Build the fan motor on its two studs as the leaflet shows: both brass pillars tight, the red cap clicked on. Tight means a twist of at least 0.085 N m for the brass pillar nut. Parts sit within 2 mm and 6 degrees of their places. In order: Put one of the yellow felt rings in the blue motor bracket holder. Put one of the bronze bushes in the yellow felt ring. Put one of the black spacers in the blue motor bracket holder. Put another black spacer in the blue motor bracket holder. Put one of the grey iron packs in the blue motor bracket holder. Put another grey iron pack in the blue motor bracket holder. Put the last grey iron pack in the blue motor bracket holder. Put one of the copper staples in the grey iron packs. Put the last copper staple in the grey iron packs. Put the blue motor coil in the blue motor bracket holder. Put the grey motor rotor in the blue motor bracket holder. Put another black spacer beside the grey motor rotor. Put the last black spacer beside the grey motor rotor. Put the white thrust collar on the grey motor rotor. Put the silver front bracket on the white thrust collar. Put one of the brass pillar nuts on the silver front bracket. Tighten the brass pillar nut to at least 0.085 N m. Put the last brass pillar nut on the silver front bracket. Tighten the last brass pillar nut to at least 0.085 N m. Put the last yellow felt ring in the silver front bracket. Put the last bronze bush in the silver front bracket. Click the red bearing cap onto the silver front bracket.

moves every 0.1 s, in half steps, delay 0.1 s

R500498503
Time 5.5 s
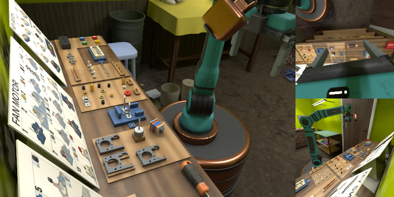C536 R571570389500600500557500418110

E505510
E519534
E537567
E555599
E567622
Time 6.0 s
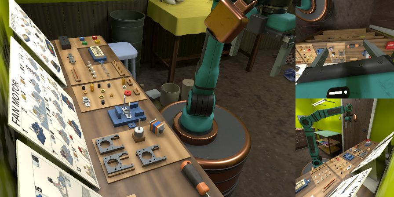C536 R571571389500600500557500418110

E572629
E567620
E553596
E533560
hold
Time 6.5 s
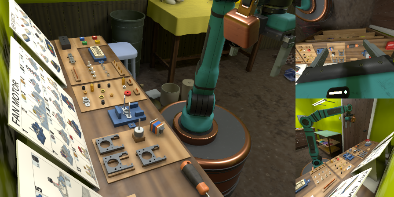C536 R571571389500600500557500418110

hold
hold
hold
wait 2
R471502521500502500500
R438510537500506500500
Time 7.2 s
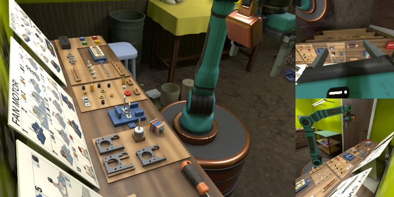C536 R571571389500600500557500418110

R408514555500510500500
R396516560500512500460
R392518563499512502460
R390520563499512502460
R389520564499514502460
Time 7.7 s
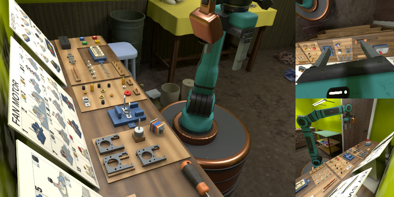C536 R552574399501600500551500414083

R390518564501514503460
R389518562501514503480
R388520564501514503500
R389520564500516500500
R389518564500516500500
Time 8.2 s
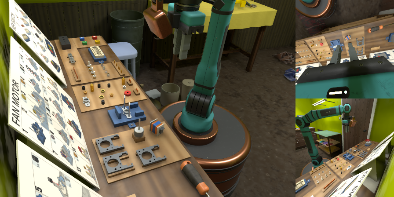C536 R526579413501600500542499409024

R390520564501516503500
R389520564501514503500
R389520564501514503500
R390524562501514503500
R395536561501514503500
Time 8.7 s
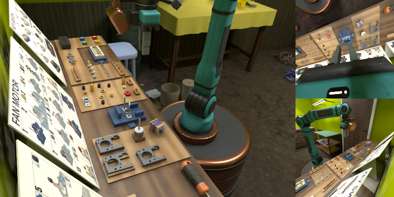C536 R501584427501600499531499405024

R402552557501514502500
R419572547501512502500
R440586535501510502500
R465582521500508502500
R483566511500506502500
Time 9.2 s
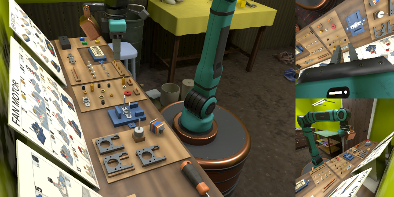C536 R480598438501600500521500402024

R495538505
R500516502
hold
hold
hold
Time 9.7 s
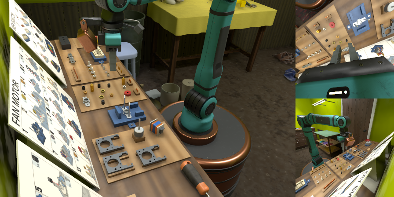C536 R478607439500600500518500402024

hold
hold
R502496502
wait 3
R493514507500518500500
R484530511500538500500
R473544516500558500500
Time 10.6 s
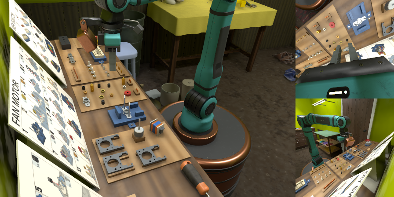C536 R477608440500600500512500401024

R470550520500570500500
R468550521500576500500
R470552520500578500500
R470550518500576500500
R473550518500570500500
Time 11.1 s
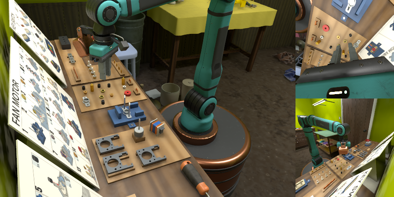C536 R470620444500600500457500410024

R478544514500554500500
R487534509500536500500
R494520505501518502500
R498508504501508501500
hold
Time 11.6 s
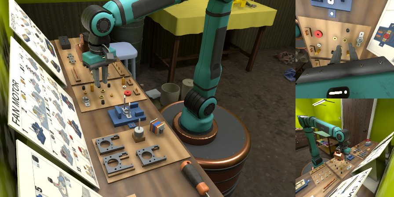C536 R466629446500600500430500429024

hold
hold
R503510500
R503524500
R501536501
R501542501
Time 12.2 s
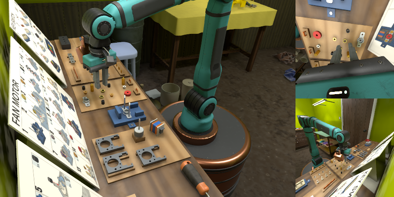C536 R466632446500600500429500429024

R501542501
R500536500
R501528501
R501522501
R503514500
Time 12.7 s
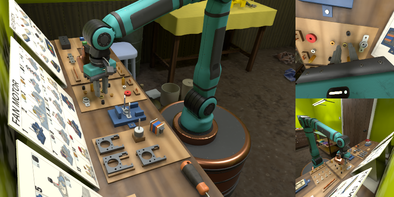C536 R466640446500600500429500429024

R503508500
R501504501
R501502501
hold
R501498501500500500488
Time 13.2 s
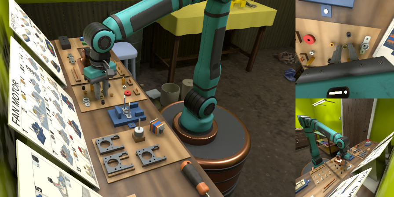C536 R466642446500600500429500429024

hold
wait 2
R501494499
R501476499
R504452499500502500500
R514424491500504500500
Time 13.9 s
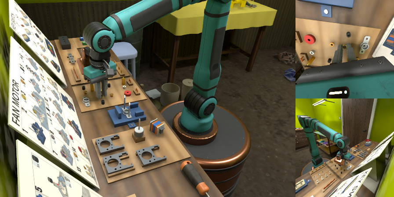C536 R466641446500600500429500429016

R527406479500508500500
R545412460500510500500
R562430443500510500500
R577458427499510499500
R587478420499510499500
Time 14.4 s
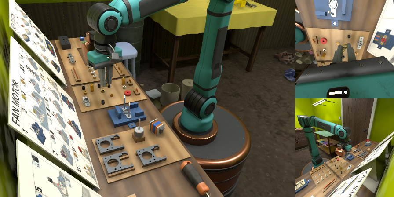C536 R473624440500600500425500434016

R583494424498508499500
R572502435498508499500
R550512453
R535524469498504499500
R519542485
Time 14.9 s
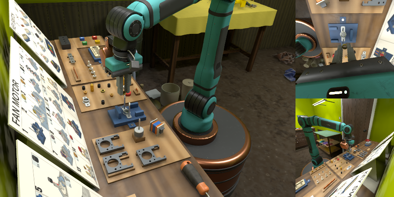C536 R490622424500600500421500439016

R510556493
R503558500
R502550501
R500530503
hold
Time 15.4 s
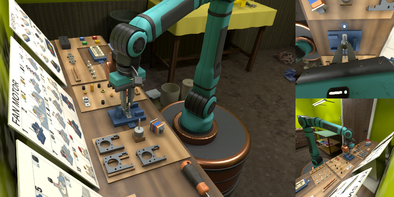C536 R492634422500600500420500439016

hold
hold
R502502501
R502506501500504500500
R502508501500516500500
R502504501500530500500
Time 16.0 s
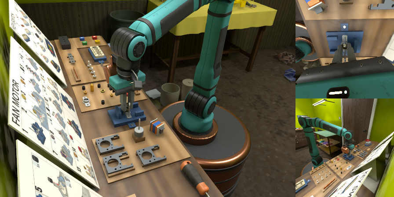C536 R492636422500600500420500440016

R502502501500540500500
R502502501500544500500
R501502503500544500500
R499502502500540500500
R501500503500528500500
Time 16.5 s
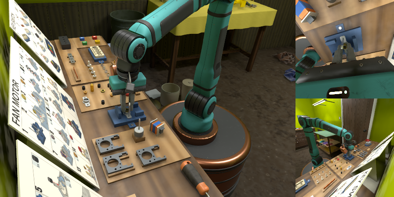C536 R492637422500600500406500466016

hold
hold
hold
R502498502500500500514
R502498502500500500506
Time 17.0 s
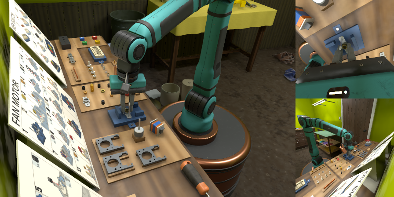C536 R492638422500600500403500477016

hold
R500498500
R500496500
R500484500
R502468502
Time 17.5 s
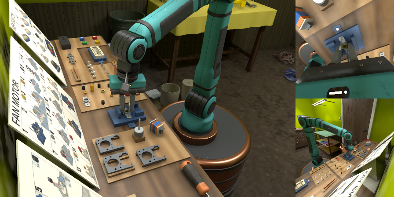C536 R492638422500600500403500477022

R502448502
R501434504
R498436508500498500500
R492448517500496500500
R485466529500494500500
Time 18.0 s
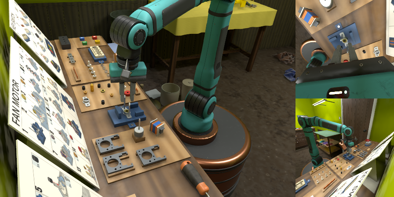C536 R492626422500600500403500477022

R475478545500492500500
R462488567500488500500
R450496586500486500500
R443508596500484500500
R445522594500482500500
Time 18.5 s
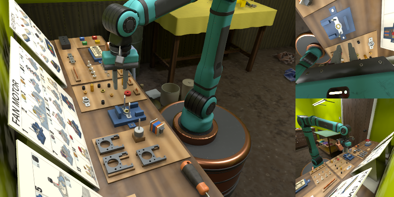C536 R484623436500600499405500469022

R456542578502484501500
R470558557502486501500
R483562532501490503500
R493554517
R499534506501496503500
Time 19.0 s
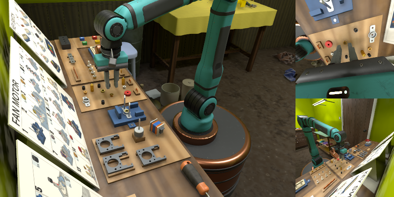C536 R476634449501600499409500458022

hold
hold
R502498501500500500500
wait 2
R502504501
R502510501
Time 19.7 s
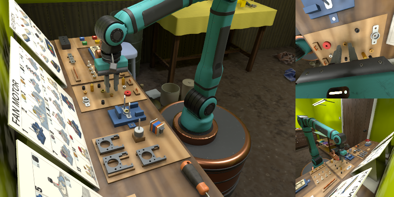C536 R475637450500600500410500457022

R502516501
R500516500
R500512500
R502510501
R502506501
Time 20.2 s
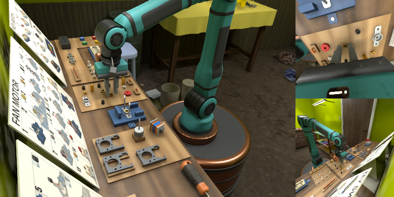C536 R475640450500600500410500457022

hold
hold
R502500501500500500488
hold
hold
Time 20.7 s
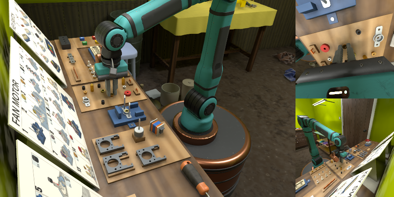C536 R475641450500600500410500457014

hold
R502494501
R502476501500498500506
R503454499
R509424491500494500500
R516408476500490500500
R527410458500486500500
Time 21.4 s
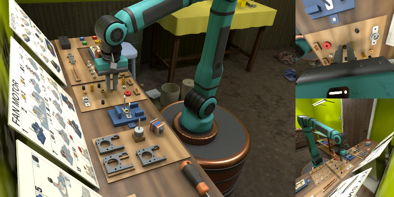C536 R476635449500600500410500456014

R538428439500484500500
R551456418498484499500
R558478407498484499500
R557494411498486499500
R549502424498488499500
